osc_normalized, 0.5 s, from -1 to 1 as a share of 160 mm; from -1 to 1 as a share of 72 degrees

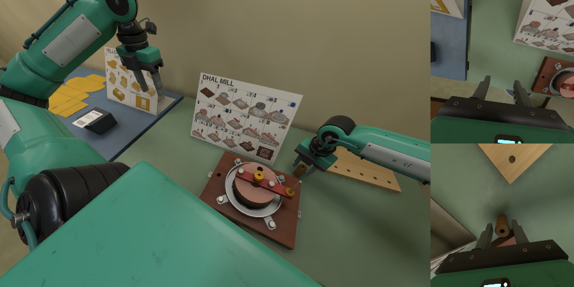R 551 -79 47, 0 0 -100, -34 -94 0, 43. L 367 460 300, 0 0 -100, 17 -99 0, 53. Base. Camera 118 45 546, 54 36 -76, 56 -83 0

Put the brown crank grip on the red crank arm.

[-0.006, -0.001, 0.008, 0.001, -0.002, 0.000, 1.00, 0.000, 0.000, 0.000, 0.000, 0.000, 0.000, 0.03, 0.000, 0.000, 0.000]
